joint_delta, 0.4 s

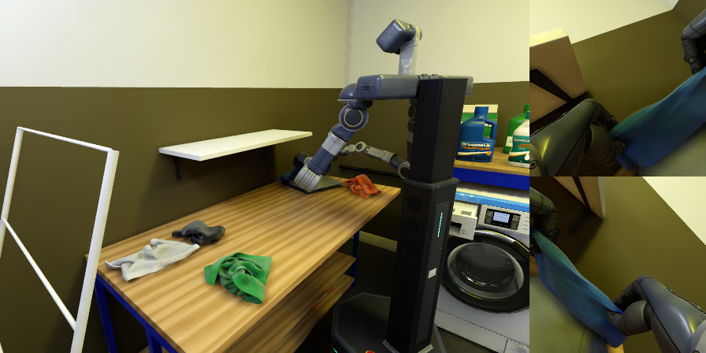R joints 30 19 -36 84 -139 29 149, 634 -139 948, 56 21 -80, 75 28 60, 2, tips 21 36 124, 21 55 127, 3 50 126, -12 47 122, -28 49 109. L joints 43 34 -90 83 124 34 -86, 625 73 951, 73 -12 -67, -66 10 -74, 2, tips 16 -31 124, 21 -48 125, 7 -48 126, -12 -47 122, -27 -49 109. Torso joints 650. Base. Camera -717 1016 1354, 85 -44 -28, -47 -88 -3

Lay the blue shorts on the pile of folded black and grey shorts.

R510453507536462534501498t498531485i499476489m501490495r500500500l500500500 L564471443532517506459498t503466485i498520490m497511494r500500500l500500500 B500500500
